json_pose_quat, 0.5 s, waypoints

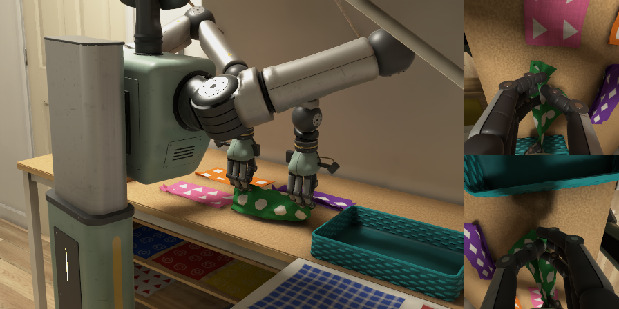R 404 -208 866, 10 2 -99, -98 -16 -10, 0, tips 0 -5 143, 23 0 144, 0 12 148, -23 1 144. L 368 -13 865, 10 2 -99, 98 15 10, 0, tips 0 7 143, 23 -1 144, 0 -10 147, -23 -3 144. Base. Camera -648 -1022 1373, 66 69 -28, 73 -69 3
{"right": {"position": [0.404, -0.208, 0.866], "rotation": [0.038, -0.759, 0.649, -0.033], "gripper": 0.000, "thumb": [0.000, -0.005, 0.143], "index": [0.023, 0.000, 0.144], "middle": [0.000, 0.012, 0.148], "ring": [-0.023, 0.001, 0.144]}, "left": {"position": [0.368, -0.013, 0.865], "rotation": [0.032, 0.650, 0.758, 0.041], "gripper": 0.000, "thumb": [0.000, 0.007, 0.143], "index": [0.023, -0.001, 0.144], "middle": [0.000, -0.010, 0.147], "ring": [-0.023, -0.003, 0.144]}, "base": [0.000, 0.000, 0.000]}

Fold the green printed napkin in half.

{"right": {"position": [0.415, -0.188, 0.858], "rotation": [0.049, -0.758, 0.650, -0.005], "thumb": [0.000, 0.002, 0.139], "middle": [0.000, 0.001, 0.144]}, "left": {"thumb": [0.000, -0.001, 0.140], "middle": [0.000, -0.001, 0.144], "ring": [-0.023, -0.002, 0.144]}}
